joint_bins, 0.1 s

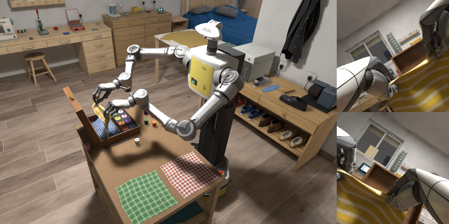R joints 59 68 -77 112 -12 -51 108, 743 -241 274, 65 10 -75, 76 0 65, 0, tips 19 49 132, 27 61 136, 6 60 135, -11 54 131. L joints 55 13 -60 91 -19 -75 80, 742 -91 257, 65 -10 -76, -76 0 -65, 0, tips 18 -47 132, 26 -60 136, 6 -61 135, -12 -56 131. Torso joints 733. Base. Camera 1033 958 1054, -46 -66 -59, -83 55 2

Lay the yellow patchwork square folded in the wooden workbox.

123 133 132 123 122 138 133 0 128 128 128 128 128 128 128 128 128 128 128 128 132 120 125 116 123 131 134 0 128 125 126 128 130 127 128 129 127 128 128 128 128 128 128 128
